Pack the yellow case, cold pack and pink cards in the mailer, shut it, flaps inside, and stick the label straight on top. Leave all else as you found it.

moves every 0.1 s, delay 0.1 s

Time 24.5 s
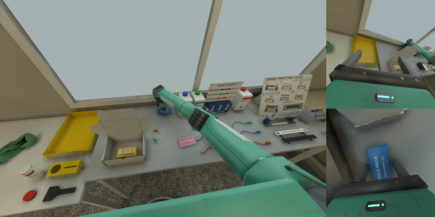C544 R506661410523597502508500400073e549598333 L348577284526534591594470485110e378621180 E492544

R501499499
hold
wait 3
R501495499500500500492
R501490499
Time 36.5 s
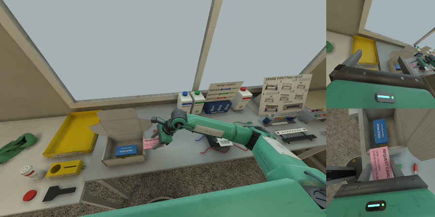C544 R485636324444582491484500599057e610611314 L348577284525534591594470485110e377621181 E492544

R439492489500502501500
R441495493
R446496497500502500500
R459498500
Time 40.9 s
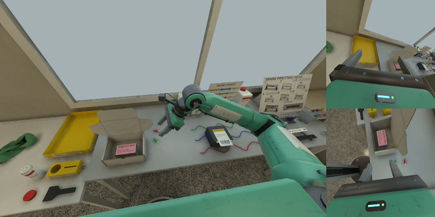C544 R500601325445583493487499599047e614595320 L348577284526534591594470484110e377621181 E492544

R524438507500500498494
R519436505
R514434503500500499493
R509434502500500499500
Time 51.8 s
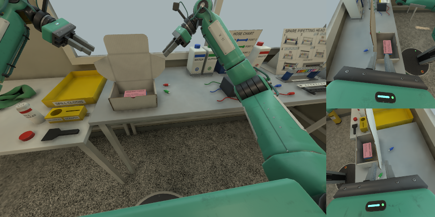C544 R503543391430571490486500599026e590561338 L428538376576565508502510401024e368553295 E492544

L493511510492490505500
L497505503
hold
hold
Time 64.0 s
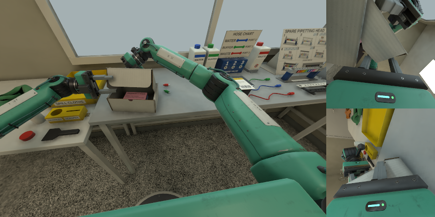C544 R443570380426560470540575553000e558560342 L450563353600500509499401513050e351575268 E492544

hold
hold
L500501500498499500500
L500501499496499500503
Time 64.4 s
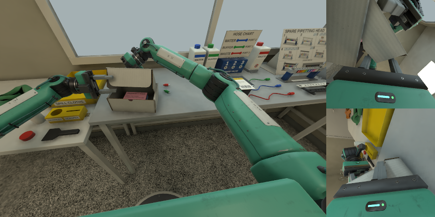C544 R443570380426560470540575553000e558560342 L450563354600500508499401515050e351575268 E492544

L500501498491499500500
L501501496486499499500
R500500497501500500500 L501502493480500499500
R500500497502500500500 L501503491476500499504
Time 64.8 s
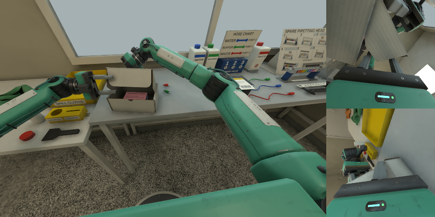C544 R443570380426560470540575553000e558560342 L450563353600500509498403526053e350574267 E492544

R501500497503499500500 L501504490474500501500
R501500496503499500500 L501507488474500504503
R500500495504500500500 L500509488477501507500
R500500495504500500500 L499513488480501509500
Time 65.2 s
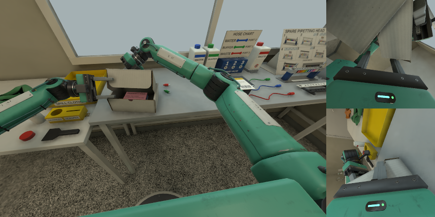C544 R443570379426561473539573556000e560559342 L451565348600504508498418557061e349570264 E492544

R501501495505499500500 L499517489485500512500
R501501496506499501500 L499520490491499514500
R501501496507500501500 L499521492495498514500e498486497
R501501496507500501500 L499520494497497512500
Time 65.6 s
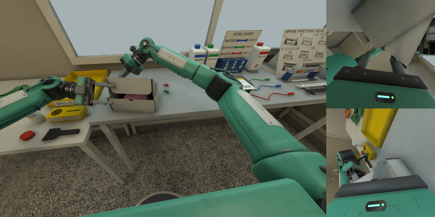C544 R443570378425563477539569562000e562559342 L450571344598520506510432573060e347564262 E492544

R501501496506500501500 L500518496498497509500
R501501496505500500500 L500515498499497507503
R501501497503500500500 L500509499499498504503
R501500497502499500500
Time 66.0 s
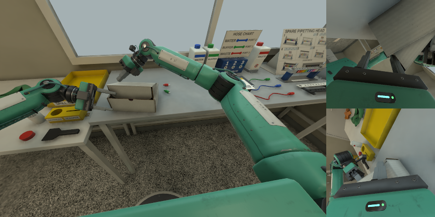C544 R443570377425564484538563568000e565559342 L449579341594532508516435574063e346561259 E492544

hold
L501501501
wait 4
L501500500
R501499497500501500500
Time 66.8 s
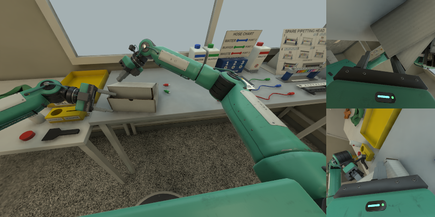C544 R443571377425564485538561569000e566559342 L449580341594533509516435574063e346561259 E492544

R503496491499504500500 L501499500
R506492484498507500500
R508489478497509500500 L501499499
R509489476498510500500 L501499497
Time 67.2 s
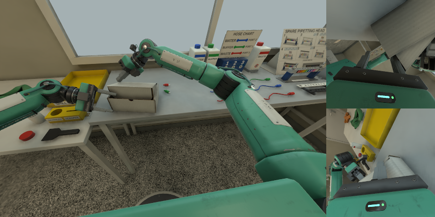C544 R445569373423564490543562565000e569558342 L449579341594534509516435574063e346561259 E492544

R506495481501507500500 L499498493
R503502488504502500500 L495496489
R501508493506500499500 L485491489
R500512494507500499500e502498500 L475485490
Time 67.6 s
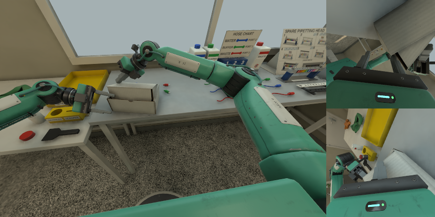C544 R446567367423563499548560564000e577554341 L448579338594534509516436575063e345561257 E492544

R500514494507500499500e502500500 L467480494
R501512496506499499500e501502500 L466478498500500501500
R501511498505499499500e500503500 L474483501
R501507499504500500500e500501500 L485489501
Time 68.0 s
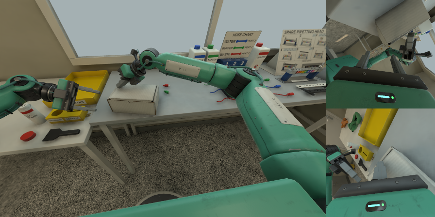C544 R446573366423564505549553569000e579554341 L434571336593534509516436575063e343559248 E492544

L495494500
hold
L501499499
hold
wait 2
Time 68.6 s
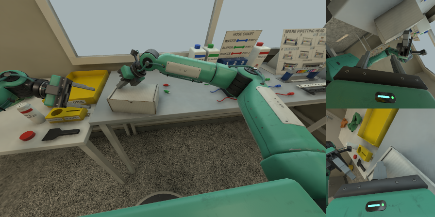C544 R446573366423563507549551571000e579553341 L431569337593534509516436575063e342558247 E492544

R501497500 L503499505500500502496
R503491500500500499500 L506498511500501505483
R513485499502500499500 L511496519501503510500
R526482499505500499500 L515495525501504514488
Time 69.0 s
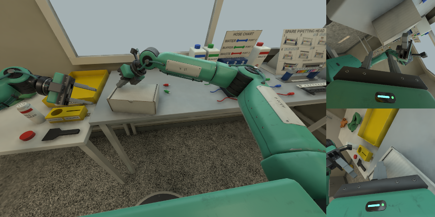C544 R447571366424564507549551571000e580552341 L433569340592539508520437575046e343557250 E492544

R543488499509499498500 L518494530501504516500
R555495499511499497510 L518494532501504517487
R562500498512499497507 L517493533501505518500e526474548
R565501497513499496500 L517493533501505518488e530472547
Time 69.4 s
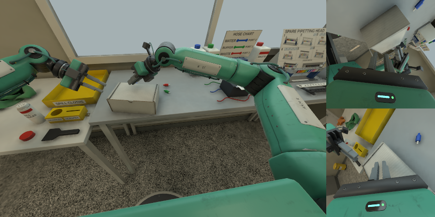C544 R466568365426565515550539577008e594549337 L439567353581559502540443572021e350551269 E492544

R566502497514499495504 L516493532501505517500
R566502498514499495505e554499469 L515493531500505516493
R566503498514499494500 L513494526500505514500
R566503497515499494500 L510495519500504511500
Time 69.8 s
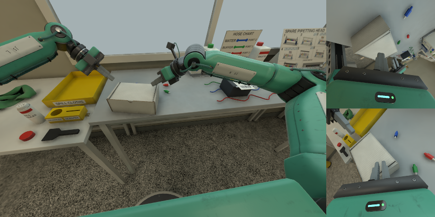C544 R494569365430565527551520584008e618549325 L445564367564577496558455568000e363540287 E492544

R566503497515500493500 L506497511500502506500
R566502497515500492504 L502499504
R565502496516499491500 L499499500501500501500
R565502496517499490500e537504448 L499499499
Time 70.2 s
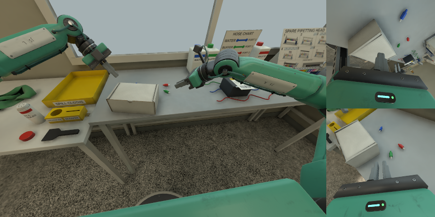C544 R522570364436565542551495586012e639552307 L447564371557582495564460566000e371536295 E492544

R565501497517499489500e534502445
R566500497517500488505
R566500497517500487500
R566500496517500486503
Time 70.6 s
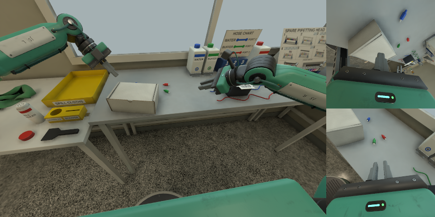C544 R550570363446561557547466581017e655553282 L447563372557582495564460565000e371535295 E492544

R567499496518500483500
R567498496520500481504
R567498497521501477500
R567498497522502474505
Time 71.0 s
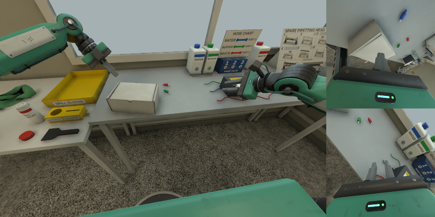C544 R579570362460555574534434567024e662557256 L447563372557582495564460565000e371535295 E492544

R564497496522503472500
R559497495520503472500e498503456 Le501501502
R544498496514503477500
R528498497509503485500
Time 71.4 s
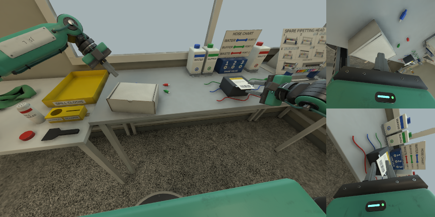C544 R606570361483542589504410543029e663558233 L447563372557582495564460565000e371536295 E492544

R513499498505502492500
R504498499
R500498499500500500500
R499499499
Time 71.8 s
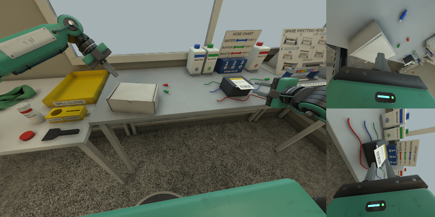C544 R611570360489537592495407537029e662559228 L447563372557582495564460565000e371536295 E492544

hold
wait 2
R498498499 L498500499
R497498500 L497500499
hold
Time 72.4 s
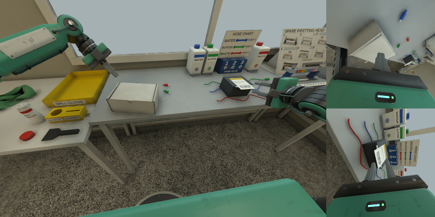C544 R611570360489538592496407537029e662559228 L447563372557582495564460565000e371536295 E492544

hold
L499499498
R499499498
R499501499
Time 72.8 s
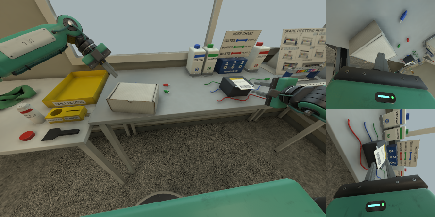C544 R611570361489538592496407537029e662559228 L447564372557582495564460565000e370536295 E492544

R500507502
R501512506500501500500
R501514510
R501512514500501499500
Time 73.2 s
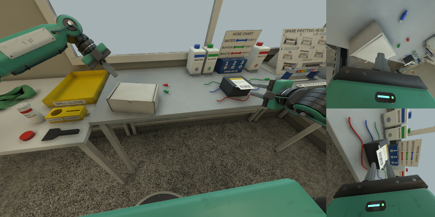C544 R611574363489537592496407537029e662559229 L447563372557582495564460565000e370536295 E492544

R499506517
R498501517500501500494
R498498513
R498497507
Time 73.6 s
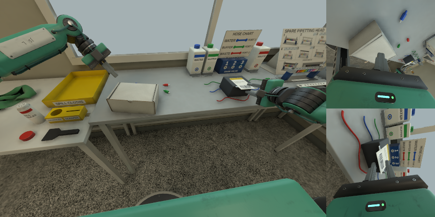C544 R611577370491538592496407537023e663558237 L447564372557582495564460565000e370536295 E492544

R499497502
hold
R499498499500500500477
hold
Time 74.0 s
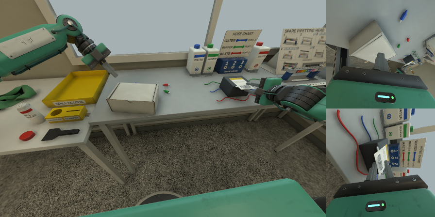C544 R611576371491538592496407537014e663558240 L447563372557582495564460565000e370536295 E492544

hold
hold
hold
R500500498
R500498498
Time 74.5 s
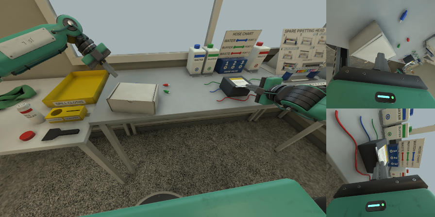C544 R611575372491537593496407536000e663558240 L447564372557582495564460565000e370536295 E492544

R500491498
R499482499
R498474500
R496471501
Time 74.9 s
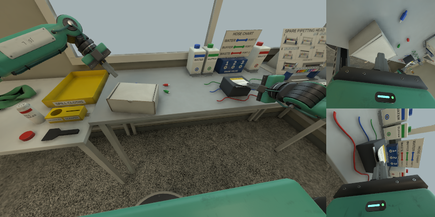C544 R611572371491538592496407537000e663558240 L447563372557582495564460565000e370536295 E492544

R488473499501500500500
R477478496502501500500
R464485492503503500500
R455492489504504500500
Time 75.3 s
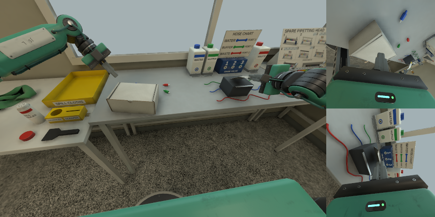C544 R606561371491537593497407537000e663558244 L447563372557582495564460565000e370536295 E492544

R449497489503503500500
R447499490503502500500
R447500491503503500500
R447500492503503500500e483494562
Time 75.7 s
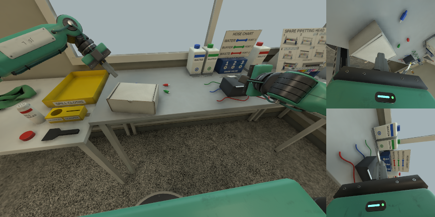C544 R585559367496532595498405532000e662556260 L447563372557582495564460565000e370536295 E492544

R447500493504503500500e476491567
R447500494504504500500e469491572
R447500494e461494572
R447499493502502500500e454493569
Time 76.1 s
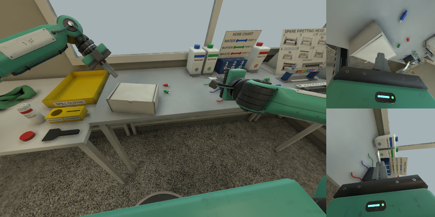C544 R563560364501527596500404527000e652553287 L447564372557582495564460565000e370536295 E492544

R447500492e450493564
R447500492501501500500e444493559
R447500492501501500500e440488553
R446500492e437474545 L500499499
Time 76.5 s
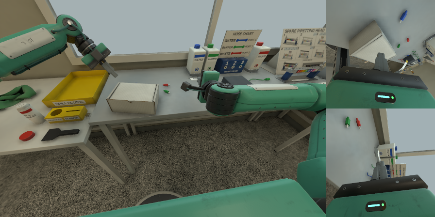C544 R541560361503525597500403525000e632550315 L447563371557582495564460565000e371536295 E492544

R446500492500501500500e435463537
R446500492500501500500e433457528
R447500493e432454518
R447500493e431455510
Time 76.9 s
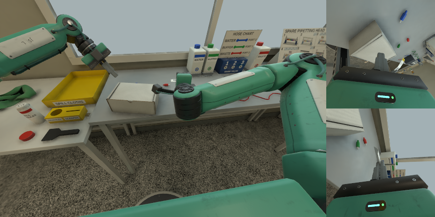C544 R518560359505523597501403523000e604536331 L447563371557582495564460565000e371536294 E492544

R447500492500501501500e430456503
R447500492e431459496
R448500492500500500500e433461488
R448499492e435462482
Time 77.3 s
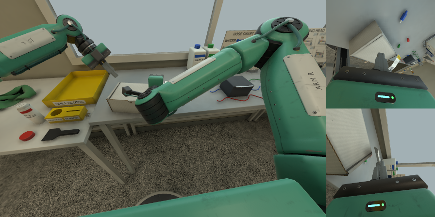C544 R495560356506522597501402522000e574517333 L447564371557582495564460565000e371536294 E492544

R450500492500500500500e436465476
R453500493e440469472
R464500494500500500500e454476474
R477499496e471489484
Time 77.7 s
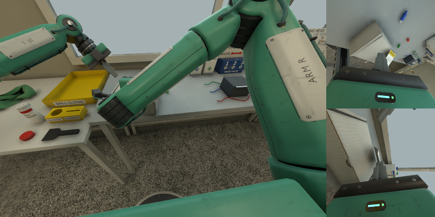C544 R473561353507521598501402521000e546501323 L447564371557582495564460565000e371536294 E492544

R489499498e487498494
Re496502500
hold
hold
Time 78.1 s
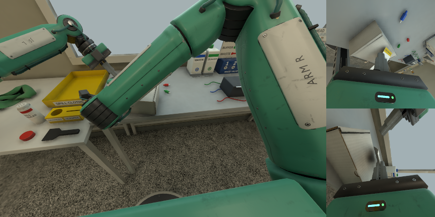C544 R467561353507521597501402521000e538498319 L447564372557582495564460565000e371536295 E492544

hold
hold
R502499499
R503499499
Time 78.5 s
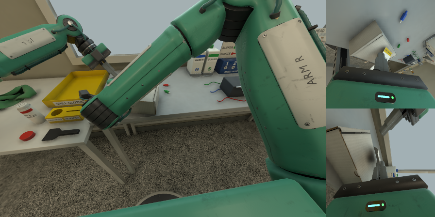C544 R467561353507521597501402521000e539498319 L447564371557582495564460565000e371536295 E492544

R503499499
hold
hold
R502500500501501501500 L506500499
R502502500501502501500 L513501499
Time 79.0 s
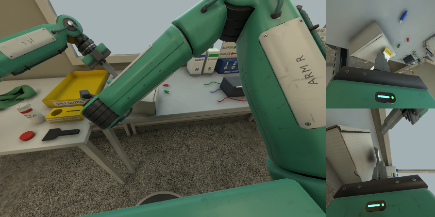C544 R467561353507521597501402521000e539498319 L447564371557582495564460565000e371536295 E492544

R502506501500502500500 L526504500
R503509501500502500500 L536506500
R503511499 L543508500500501500500
R502512497 L543509500
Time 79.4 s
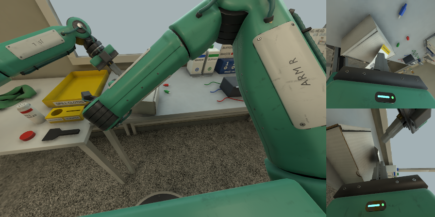C544 R468563353509521597502402521000e537500320 L457566372557582495564460565000e375536298 E492544

R501512496 L534512499
R500512495 L523515499
R500509496 L512516499
R500507497 L505514499
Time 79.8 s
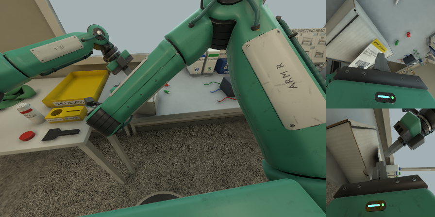C544 R467569352509520597502402520000e534503321 L470571372557582494564460565000e381537303 E492544

L502509499
R501501499 L501505499
hold
hold
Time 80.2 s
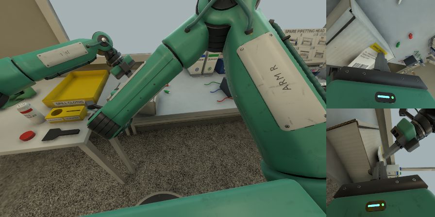C544 R467571352509520597502402520000e533504321 L472576372557582495564459565000e381539304 E492544

hold
R502498499500501500512 L501502500
R502496499
R501495498
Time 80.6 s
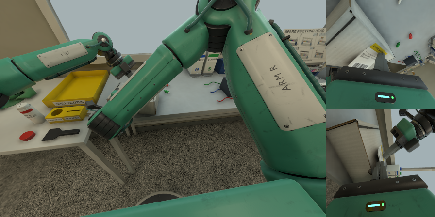C544 R467571352510520597502402520009e533504321 L472576372557582495564459565000e381539304 E492544

R501495495
R500495488
R501494483
R508491482e500486489
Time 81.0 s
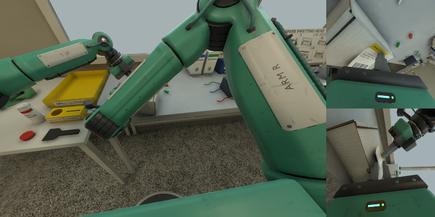C544 R467569350510520597502402520012e533503321 L472576372557582495564459565000e381540304 E492544

R518489486e507476484 Le502498501
R529487490e516469481 L501498499
R537486494e524468481 L501494498
R533488496e525477488 L500493491
